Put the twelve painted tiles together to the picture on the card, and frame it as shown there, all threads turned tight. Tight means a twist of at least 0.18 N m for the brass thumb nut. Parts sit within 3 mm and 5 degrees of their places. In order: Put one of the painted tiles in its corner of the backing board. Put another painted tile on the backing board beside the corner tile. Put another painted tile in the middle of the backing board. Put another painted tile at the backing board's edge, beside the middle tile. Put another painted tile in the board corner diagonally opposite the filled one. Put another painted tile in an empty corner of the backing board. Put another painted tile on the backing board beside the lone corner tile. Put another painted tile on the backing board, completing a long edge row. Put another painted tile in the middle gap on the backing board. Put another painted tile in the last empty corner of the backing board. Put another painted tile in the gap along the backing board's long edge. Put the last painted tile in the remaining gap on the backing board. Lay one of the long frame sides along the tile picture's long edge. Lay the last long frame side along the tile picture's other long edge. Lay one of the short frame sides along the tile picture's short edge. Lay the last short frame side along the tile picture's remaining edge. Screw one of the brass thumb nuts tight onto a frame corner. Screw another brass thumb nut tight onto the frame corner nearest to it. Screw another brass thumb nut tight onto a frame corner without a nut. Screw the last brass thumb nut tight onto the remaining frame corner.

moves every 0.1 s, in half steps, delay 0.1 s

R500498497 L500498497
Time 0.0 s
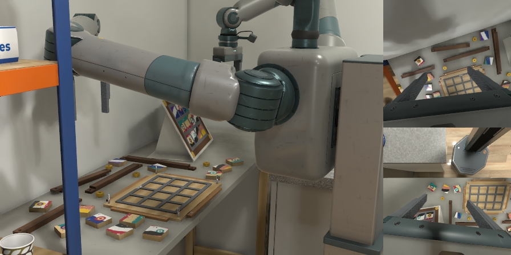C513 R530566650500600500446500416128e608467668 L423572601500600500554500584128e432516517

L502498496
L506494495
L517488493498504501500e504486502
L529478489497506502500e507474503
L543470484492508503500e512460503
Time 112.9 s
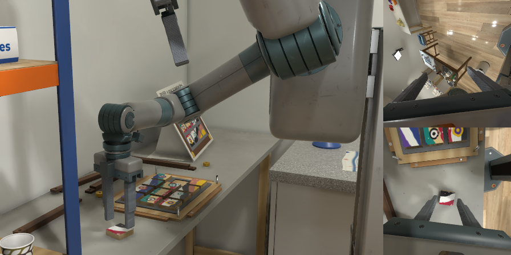C513 R456625525500600500578500438064e496562599 L493505443523564426519571568128e493411425

R502530499
hold
R502510499500500500460
R500502500500500500460
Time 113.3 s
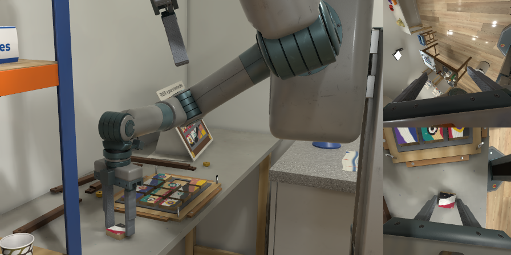C513 R456630525500600500578500438063e498564599 L493505443523564426519571568128e493411425

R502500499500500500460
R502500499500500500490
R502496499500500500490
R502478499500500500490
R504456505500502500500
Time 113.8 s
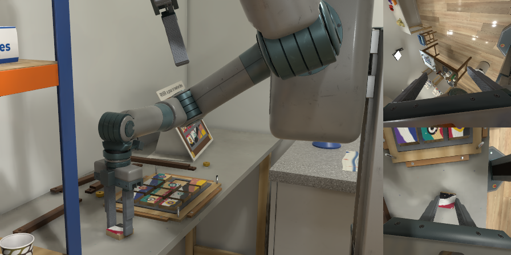C513 R456630525500600500578500438049e498564599 L493505443523564426519571568128e492411425

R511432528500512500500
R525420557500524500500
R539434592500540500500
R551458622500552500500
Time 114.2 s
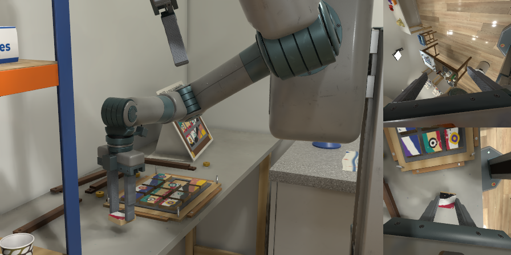C513 R457620530500600500573500432049e498561603 L493505443523564426519571568128e493411425

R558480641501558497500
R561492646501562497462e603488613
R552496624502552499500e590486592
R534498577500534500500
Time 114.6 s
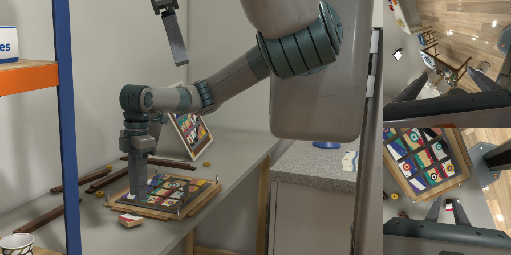C513 R466616552500600500548500412019e511560620 L493505443523564426519571568128e493411425

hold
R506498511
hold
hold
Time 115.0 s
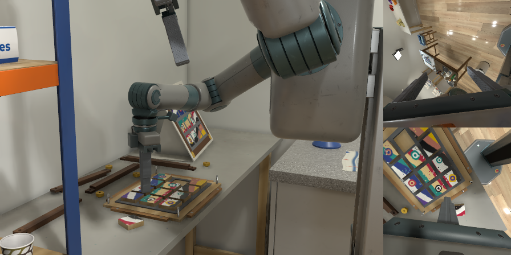C513 R469616559500600499539500408000e518558627 L493505443523564426519571567128e492411425

hold
R497500486500494500540
R490500470500488500540
R478504440500476500540
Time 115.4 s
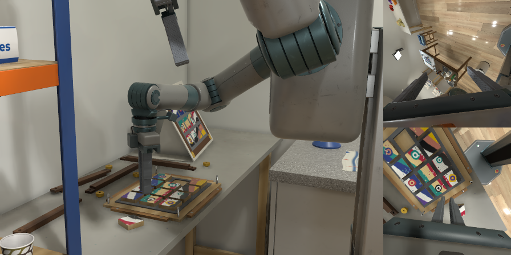C513 R469617559500600499539500408015e518558627 L493505443523564426519571567128e492411425

R468506416502466499524
R464514405502460499500
R468522410502462499500
R478528434501472502500
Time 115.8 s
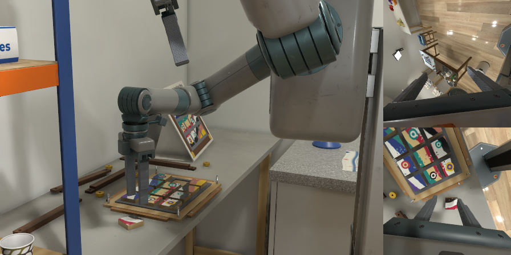C513 R463618546501600500555500417064e510560618 L493505443523564426519571567128e492411426

R486528458
R496524480499492503500
R499520492
R501514497
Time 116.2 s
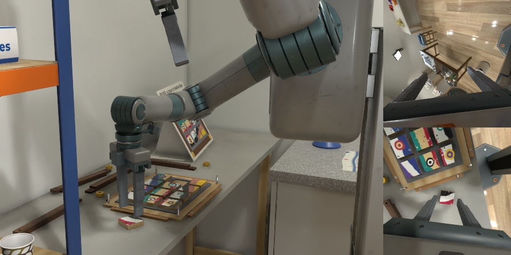C513 R461622539500600500563500422064e505562611 L493505443523564426519571568128e492411425

hold
hold
hold
hold
hold
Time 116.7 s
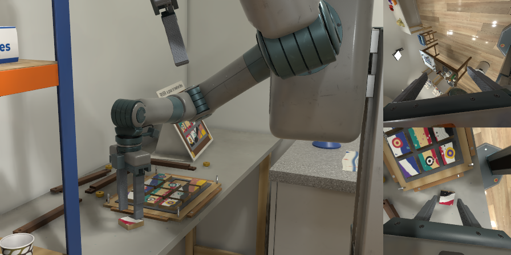C513 R461624539500600500563500423064e505563611 L493505443523564426519571568128e492411425

R502512499
R500526500
R502532499
R502530499
R502520499
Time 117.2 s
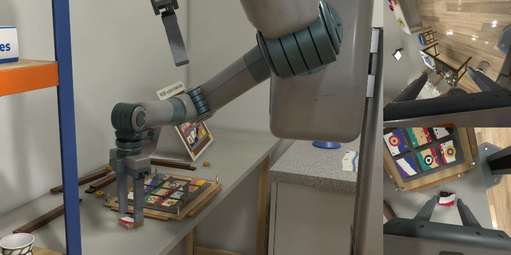C513 R461627539500600500563500423064e506564611 L493505443523564426519571568128e492411425

R502510499500500500460
R502502499500500500460
R502500499500500500460
R502500499500500500490
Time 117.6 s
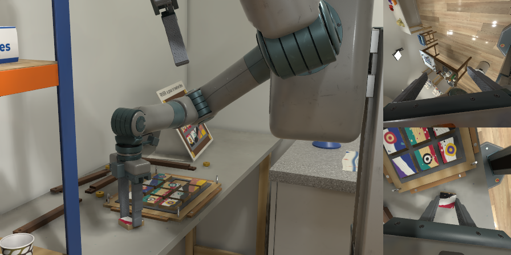C513 R461630539500600500563500423049e507565610 L493505443523564426519571568128e492411425

R502496499500500500490
R502478499500500500490
R504454505500502500500
R511432526500512500500
R524420553500524500500
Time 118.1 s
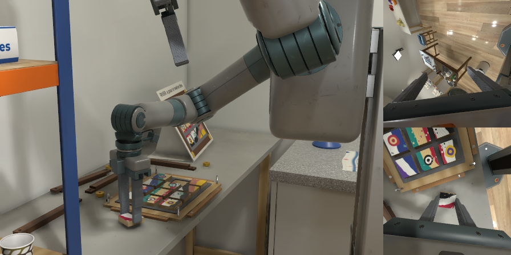C513 R461628539500600500563500423049e506564611 L493505443523564426519571567128e492411425

R539434590500538500500
R550458618502550499500
R558480637501558497500e597476600
R560490642501562497500
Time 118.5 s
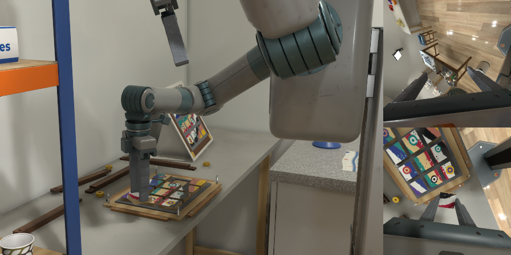C513 R466617553500600500545500411049e513560621 L493505443523564426519571568128e492411425

R561496644499562498500
R561498644500562500500
R561498644500562500500
R561496644502562499500
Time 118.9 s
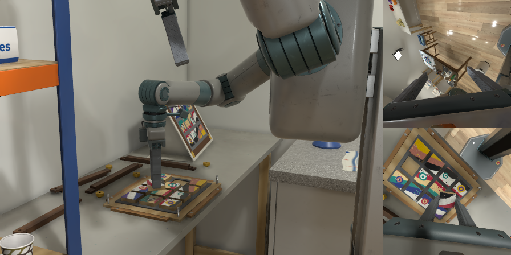C513 R475617574500600499517499401049e531556637 L493505443523564426519571567128e492411425

R561498644502562499500
R560500642502562499500
R555508633502556499500
R549518616502550499500
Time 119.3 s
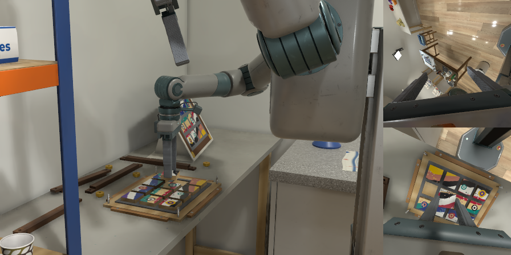C513 R485617599500600500479500402049e551549648 L493505443523564426519571567128e492411425

R536528583502536499500
R523534549503522501500
R510530522
R505522509
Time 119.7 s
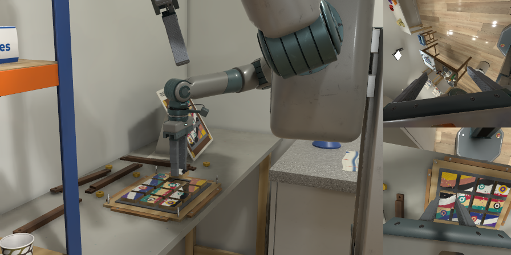C513 R490621613501600500460500408049e564543652 L493505443523564426519571567128e492411425

R503514501
hold
hold
hold
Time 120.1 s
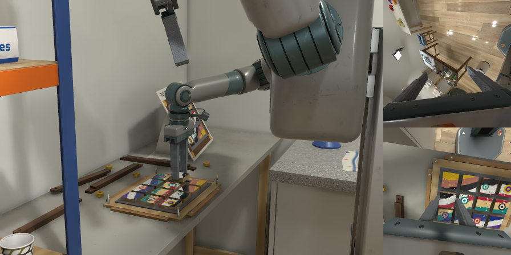C513 R491624613500600500459501409049e565544652 L493505443523564426519571567128e492411425

R501498497
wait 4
R501496496498500501500
hold
hold
hold
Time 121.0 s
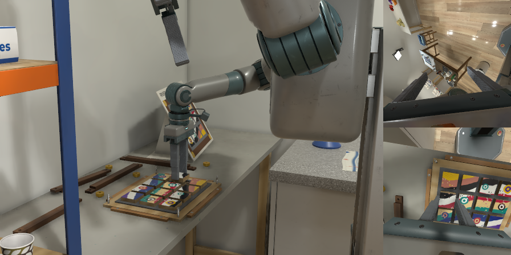C513 R491624613500600500459500409049e565544652 L493505443523564426519571567128e492411425

R499504498
R499510498
R499514498502500499500
R499516498
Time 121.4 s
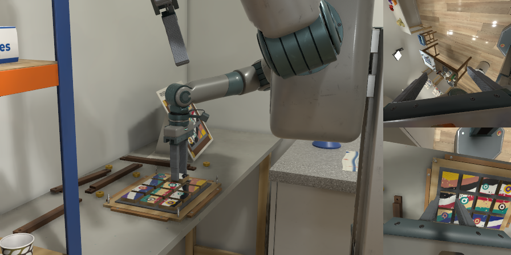C513 R490625613500600499459500409049e565544652 L493505443523564426519571567128e492411425

R499514498
R502512499e496500499
hold
R501504497
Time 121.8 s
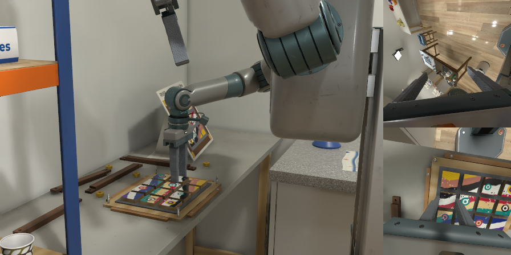C513 R490628613500600500459500409049e564546652 L493505443523564426519571567128e492411425

hold
hold
R501500497500500500510
R501500497500500500503
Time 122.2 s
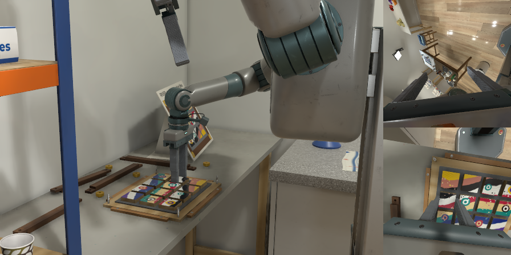C513 R490628613500600500459500409051e564545652 L493505443523564426519571567128e492411426

R501496496
R501474496
R501450504
R497440541
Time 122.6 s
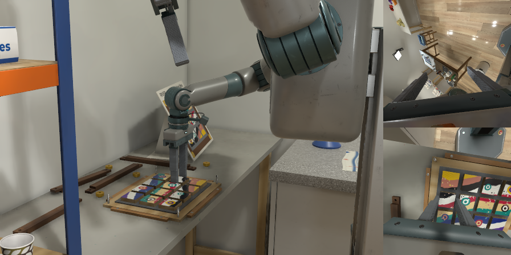C513 R490626613500600500460500409052e564545652 L493505443523564426519571567128e492411425

R494446582
R490462621
R488478647500500500487
R486488659
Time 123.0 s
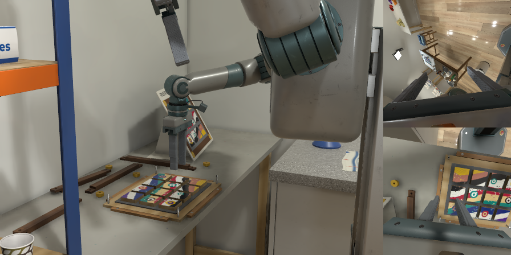C513 R489619626500600500460500409051e567538654 L493505443523564426519571567128e492411426

R486494661
R486500652
R489508637
R492520602
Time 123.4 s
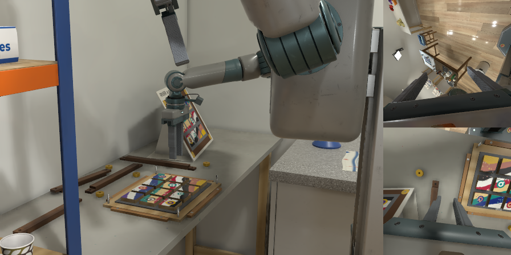C513 R487618649501600499460500409039e570534656 L493505443523564426519571567128e492411425

R496526565
R499526534
R500522513
hold
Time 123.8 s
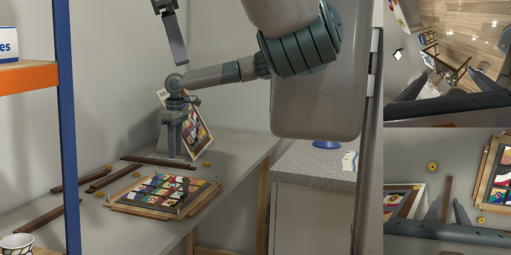C513 R485622662500600499460499409039e568535655 L493505443523564426519571567128e492411425

R501508497
R501502497
hold
hold
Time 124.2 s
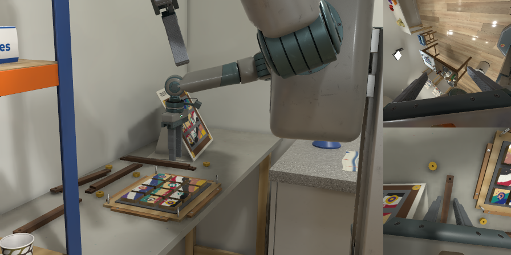C513 R485624663500600500460500409039e568536655 L493505443523564426519571567128e492411425

R501512497
R503524495
R503532495
R501530497
hold
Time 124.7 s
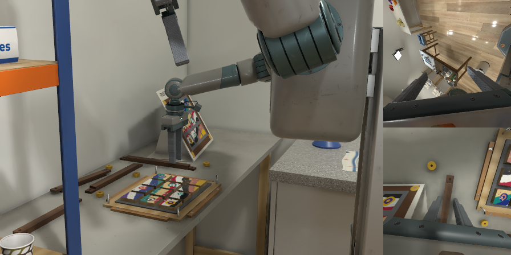C513 R485627663500600500460500409039e567538655 L493505443523564426519571567128e492411425

R502508499500500500461
R501502497
hold
hold
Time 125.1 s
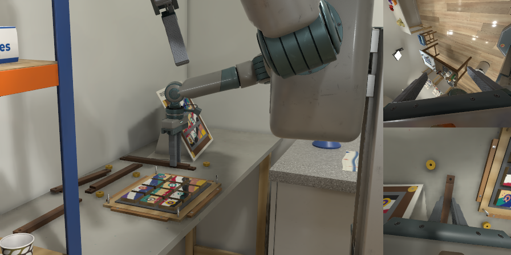C513 R485630663500600500460500409023e567539654 L493505443523564426519571567128e492411425

R503496497
R503478497
R504454492500496500500
R512430473501482502500
R525418443501462502500
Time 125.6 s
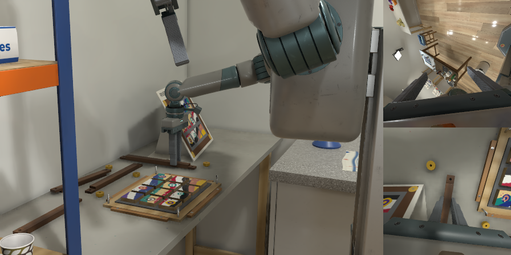C513 R486628663500600500460500408023e567538655 L493505443523564426519571567128e492411425

R540432406500438500500e539452515
R554454379500420500500
R563478361499408498500
R567490353497402499500
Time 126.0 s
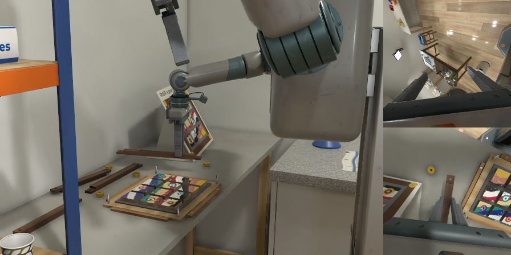C513 R490617651500600501487501401023e573531657 L493505443523564426519571567128e492411425

R566496351497400499500
R566496351497398499500
R568498351497398499500
R568498351497400499500
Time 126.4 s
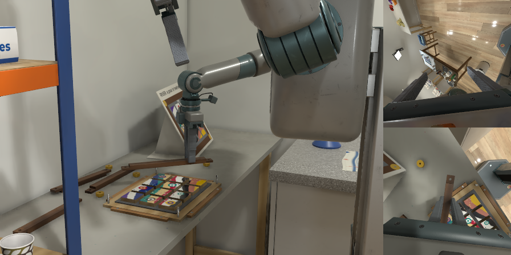C513 R500616629500600501540501408023e578529657 L493505443523564426519571567128e492411425

R562500359497406499500
R557500373500416500500
R545504403500434500500
R533506428498452501500
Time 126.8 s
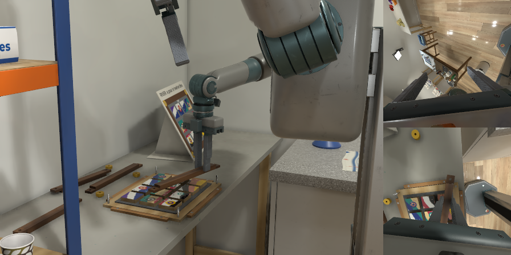C513 R510617607500600501580500441023e576532656 L493505443523564426519571567128e492411426

R520510458
R509512478498486501500
R505510490
R503506495500498500500
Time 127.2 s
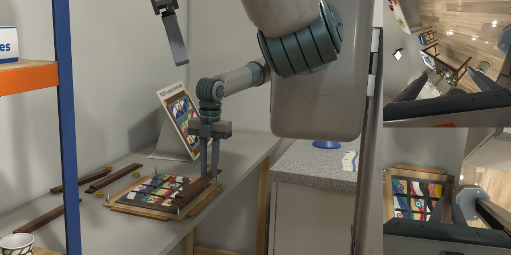C513 R514618598500600500591500459023e575536655 L493505443523564426519571567128e492411426

hold
hold
hold
R501502497
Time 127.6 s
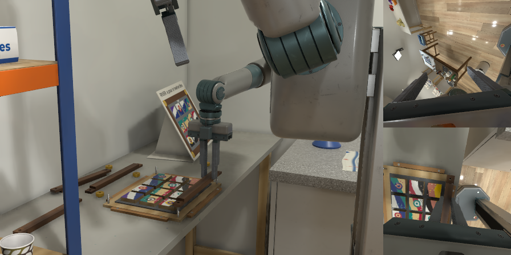C513 R514619598500600500591500459023e575537655 L493505443523564426519571567128e492411426

R501506497
R501512497
R501518497
R501524497
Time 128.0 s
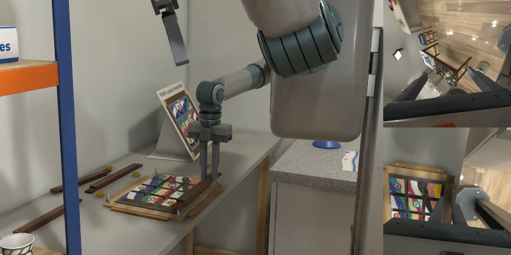C513 R514621598500600500591500459023e574537655 L493505443523564426519571567128e492411426

R503528497
R503528497
R503522497
R503518497
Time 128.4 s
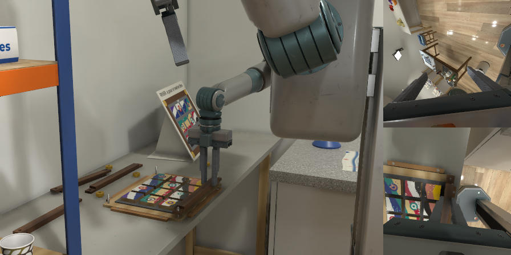C513 R514625598500600500591500459023e574539654 L493505443523564426519571567128e492411426

R503514497
R503510497
hold
hold
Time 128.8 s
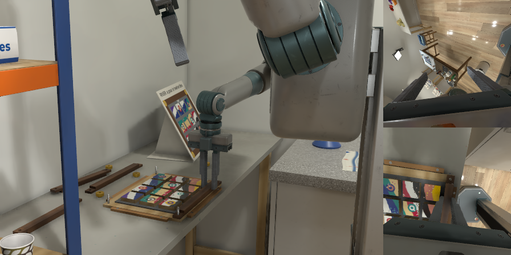C513 R514628598500600500591500459023e575540654 L493505443523564426519571567128e492411426

hold
R501498497
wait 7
R501498497500500500510
R501498497500500500504
R499492498
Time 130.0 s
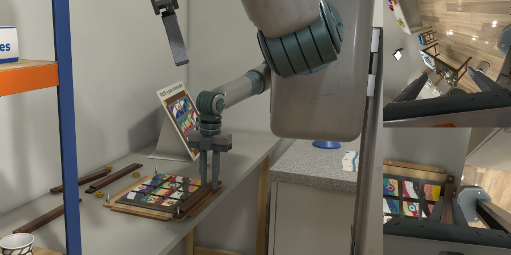C513 R515628597500600500591500459033e574541654 L493505443523564426519571567128e492411426

R501472497
R494452502
R465442520
R429448541
